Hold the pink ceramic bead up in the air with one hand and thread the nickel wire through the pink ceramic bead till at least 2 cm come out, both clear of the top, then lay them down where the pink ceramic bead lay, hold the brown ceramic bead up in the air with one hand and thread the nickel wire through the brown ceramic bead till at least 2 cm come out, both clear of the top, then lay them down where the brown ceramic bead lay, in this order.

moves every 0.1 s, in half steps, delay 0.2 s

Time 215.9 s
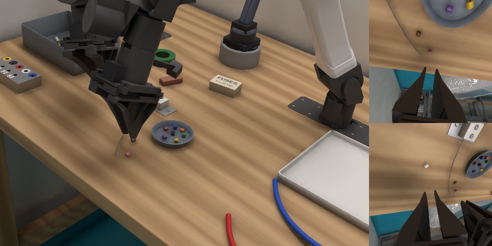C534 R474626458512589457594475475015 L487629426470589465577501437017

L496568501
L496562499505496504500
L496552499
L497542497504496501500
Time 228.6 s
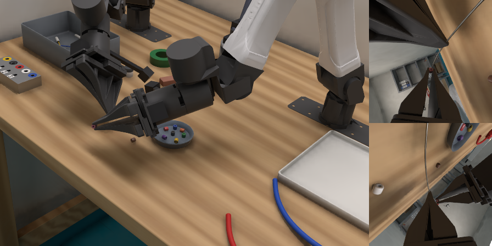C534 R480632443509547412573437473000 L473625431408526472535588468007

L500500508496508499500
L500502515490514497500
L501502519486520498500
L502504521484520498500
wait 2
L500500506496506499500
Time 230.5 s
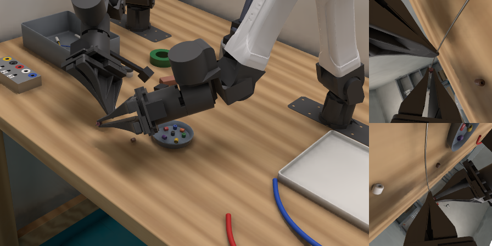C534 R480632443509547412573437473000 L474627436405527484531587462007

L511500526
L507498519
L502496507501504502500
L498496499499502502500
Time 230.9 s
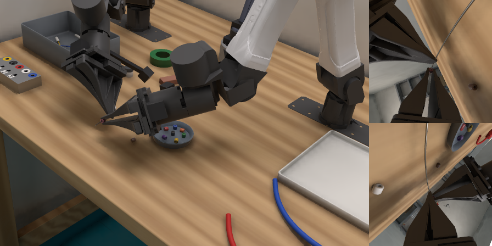C534 R480632443509547412573437473000 L476628440405528489530588463007

L497496497500500500500
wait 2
R502500499501498498514
R504500501
R504498514502496501500 L501502498499500498500
R505496528506494502500 L501508496498498493500
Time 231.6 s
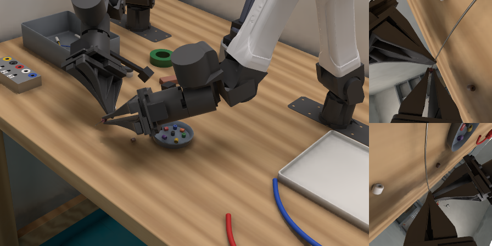C534 R480632443509547412573437473011 L476628440405528490530588463007

R503496549510490503500 L502506494496496486500
R500496566517486507500 L500504492491494479500
R488482572520482512500 L499498489488492470500
R474468565523478515500 L496488491485490463500
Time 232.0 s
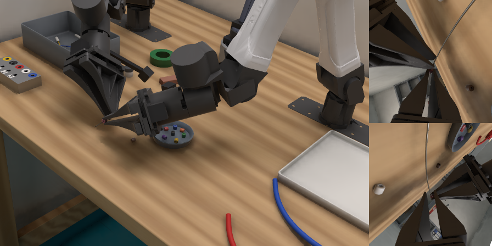C534 R480632445509549413573438473014 L476630440405531490532587463007

R463468565530474519500 L493480494483490458500
R458476567538472521500 L499488498480490451500
R458490567545468519500 L509516498483490441500
R460510576551468518500 L519544499485490434500
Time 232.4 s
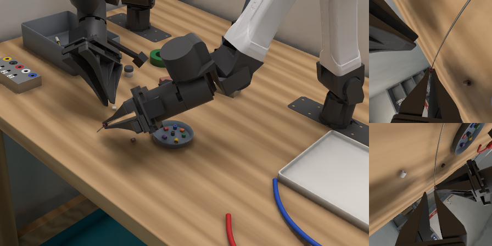C534 R476629453511558419579445472014 L475628439411543485545580461007

R457522586557468520500 L525552499486490430500
R453526589559470520500 L527552501485490427500
R454526583557472520500 L527554501484492425500
R454522575553476519500 L530558504483494420500
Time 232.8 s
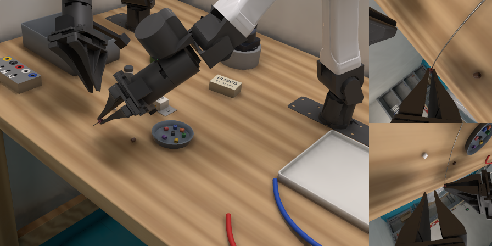C534 R468627459512572431587458472014 L473629439423560479563566458007

R461516564545480517500 L532560503482494422500
R472510550 L534558503484496425500
R479508538525490509500 L531554502484496429500
R486510527 L526552503485498436500
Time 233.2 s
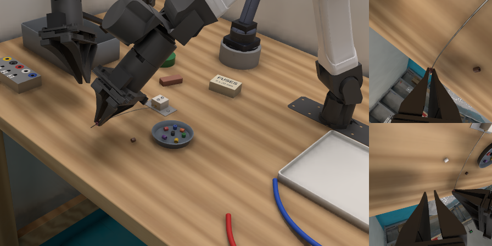C534 R462628466512584447592471474014 L471632440442577472579544457007

R495508517512496503500 L522544502486500446500
R500504508506498500500 L520536503489500457500
R501500504 L522530502
hold
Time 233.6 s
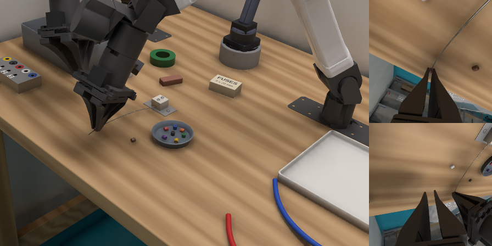C534 R462628469512587453593474475014 L470636440461586467587522456007

L515512500497500487500
L508506502500500494500
L502502501501500498500
L499502502
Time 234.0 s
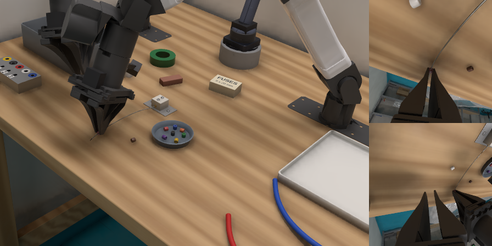C534 R462628469512587453593474475014 L473638440469589466589514456007

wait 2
L510510493500490494500
L521516483499480487500
L527518476499470483500
L528520473499462481500
L532524467499456481500
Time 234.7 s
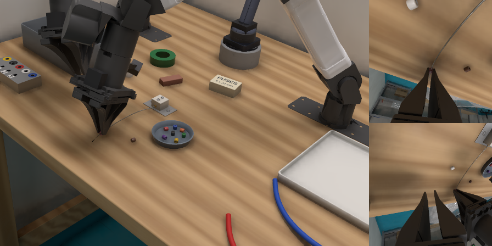C534 R462628469512587453593474475014 L474638439472589465591513460007

L541526464500452484500
L556518462499450487500
L566506462500450492500
L569504467500452494500
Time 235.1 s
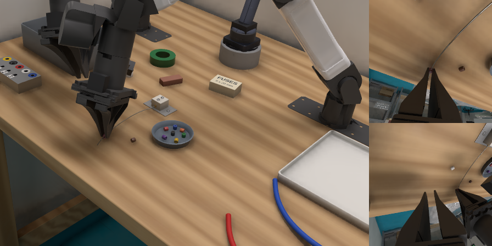C534 R462628469512587453593474475014 L477639436482591462597509476007

L574500473500456494500
L569500476498464491500
L560500477498470491500
L548498482
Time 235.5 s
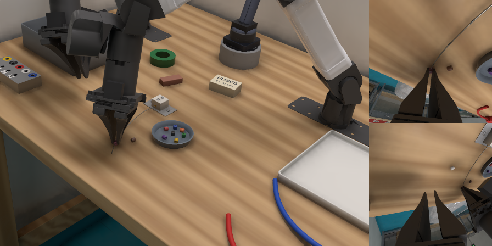C534 R462628469512587453593474475014 L482639433489591460599510494007

hold
hold
hold
L541498488
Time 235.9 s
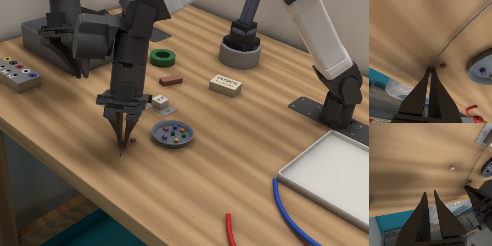C534 R462628469512587453593474475014 L484640433491591460599510501007

L545498488
L545498488
hold
hold
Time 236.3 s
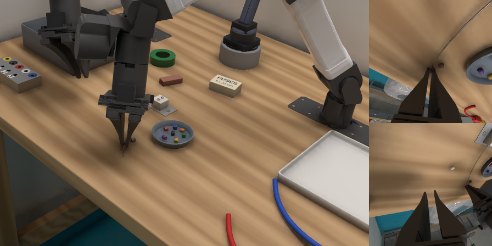C534 R462628469512587453593474475014 L486640432492591460600509502007

hold
L512502495
L498506501497498495500
L488508505
L481506507497498495513
L481508503
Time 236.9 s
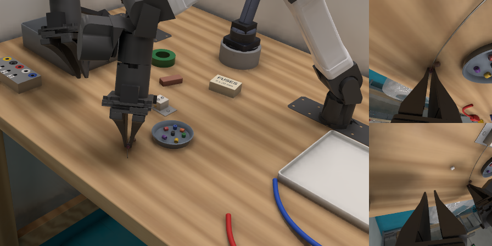C534 R462628469512587453593474475014 L486639433493591460600509502007

L486512504
hold
L501510502
L502488501498498499500
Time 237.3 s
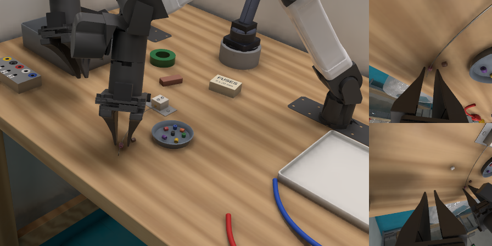C534 R462628469512587453593474475014 L483639433492591460600509502020

L502464501497500503500
L500446500495504503500
L498430499495510503497
L492416506496520505500
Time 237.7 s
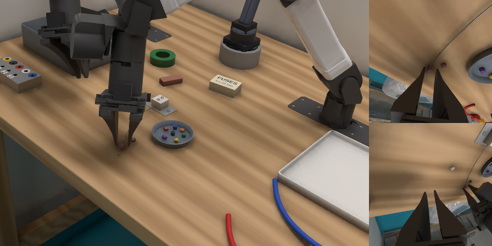C534 R462628469512587453593474475014 L484639433494591460600508502020

L485410510497532510500
L486424515497542512500
L491446518495552509500
L495464519495560509500
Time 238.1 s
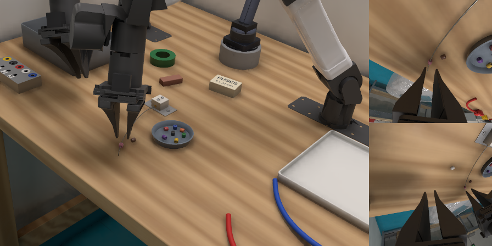C534 R462628469512587453593474475014 L483632433490591459599508494017

L501480519494564507500
L501486517493566504500
L498482516492568506500
L492474514492568508500
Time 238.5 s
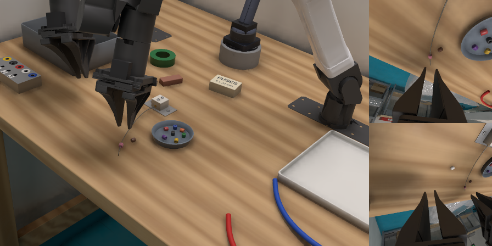C534 R462628469512587453593474475014 L485630435481590462595508471017

L492470514492568508500
L493470509491564510500
L497474503491558510500
L499486502492550508500
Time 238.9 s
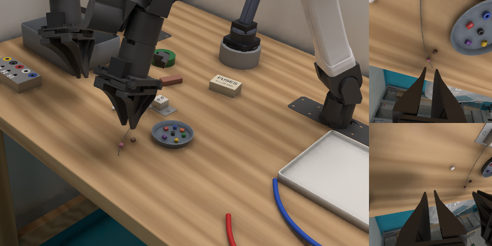C534 R462628469512587453593474475014 L486630436471589466584507447017

L499498502494542507500
L501524502498530501500
L506546502499520496500
L506544500
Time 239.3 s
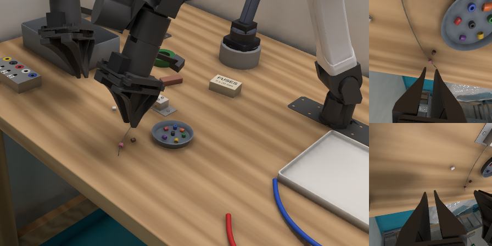C534 R462628469512587453593474475014 L487631437465589470572505431017

L502532499
L499514498500504500500
L497498497499502502500
L496496499
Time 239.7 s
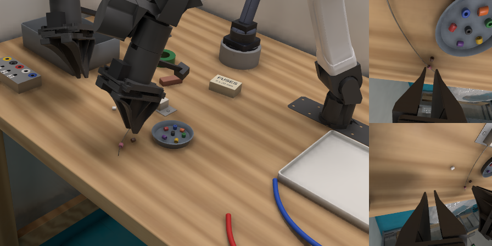C534 R462628469512587453593474475014 L487634437465589471570504428017

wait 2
L496512501500504500500
L493526504502506501500
L493538504502508501500
L495548505
L502556507503506497500
L507558506504506495500
L505550505
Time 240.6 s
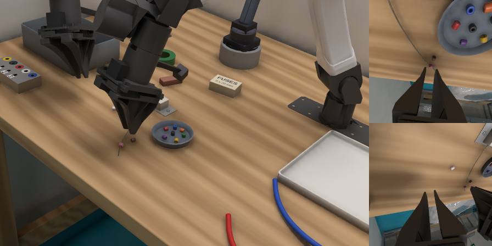C534 R462628469512587453593474475014 L486635437462588471568505427017

L503540503
hold
L499524502
L501512498501500498500
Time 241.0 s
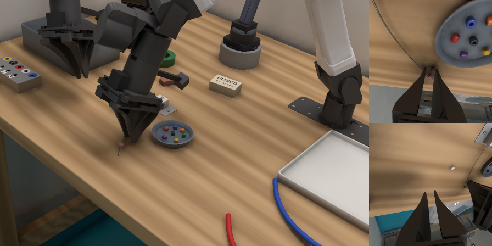C534 R462628469512587453593474475014 L487639438463589472568505427017

L499502496499498498500
L499498496
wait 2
L499500496498498499497
hold
L499500496500498500497
hold
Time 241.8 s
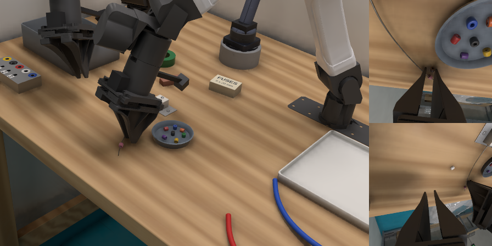C534 R462628469512587453593474475014 L487639438463589472568505427014

L499500496500498500497
hold
L499500498500498500497
hold
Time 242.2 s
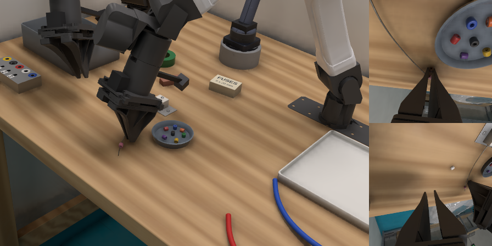C534 R462628469512587453593474475014 L487639438463589472568505427007

L499496498
L495474496499498502500
L490450497500498506500
L482428497506496516500
L472412496511492528500
R496500499502502501500 L474416491518488540500
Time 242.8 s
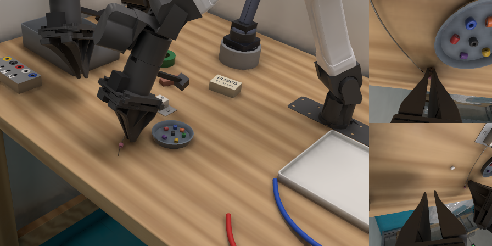C534 R462628469512587453593474475014 L487638438464589472568505427007

R495500495499504502506 L478428481522482550500
R497502474496510507500 L485446473524478554500
R503502451492516512500 L493466471526478555500
R522502421490518522500 L491474473529478554500
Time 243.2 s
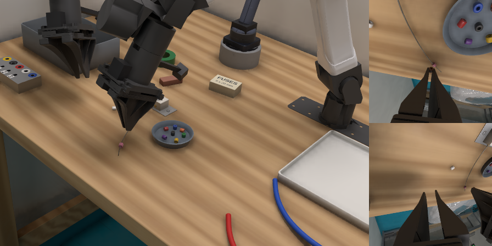C534 R462628469512587453593474475020 L485630436453584474570518431007

R546504394486518527500 L482468474530478558500
R568504374485516533500 L478456473528478562500
R580502362482516534500 L477446471527478566500
R580502360478514533500 L478444469527480568500
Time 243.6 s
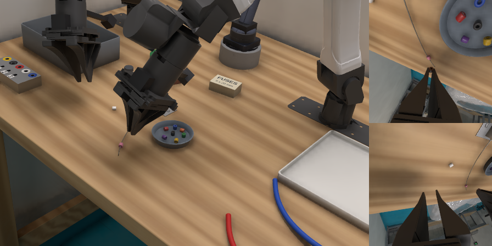C534 R467629462504587451594480473020 L488631431442578478573538442007

R577506364479514531500 L479444469525480567500
R563516385480514528500 L479444469525480567500
R547528411486512521500 L483448470525480565500
R525546453494512515500 L485462473528480562500
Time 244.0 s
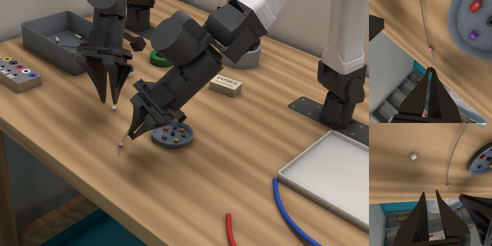C534 R482629445493583445596491473020 L488629426427565478567560456007

R506556487501510511500 L489478472530480556500
R492548498502510507500 L494488476529480552500
R490534499 L498500479527482545500
R492516500501504502500 L504510487523486536500
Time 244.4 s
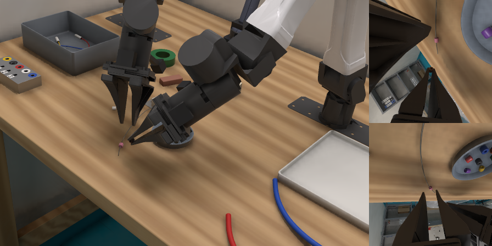C534 R488634439486581443596496472020 L489628422417550476555578471007

R494502500499502502500 L505506491517490528500
R496500501 L500496494511494522500
R496500499 L495486495
L493482496501498511500
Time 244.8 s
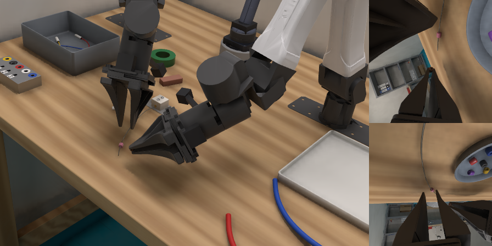C534 R487634439485580443596497471020 L490631420413542474547587483007

L493484496500500506500
L495488496499500504500
hold
hold
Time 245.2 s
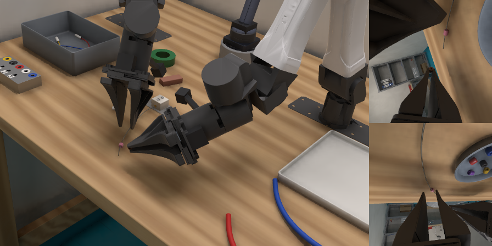C534 R487634439485580443596497471020 L489628419411537473542589484007

R494518500499504502500
R492534500501506502500
R491546504501508502500
R490556507
R491558510
R492554508506506502500
R493542504504506501500
R494530500
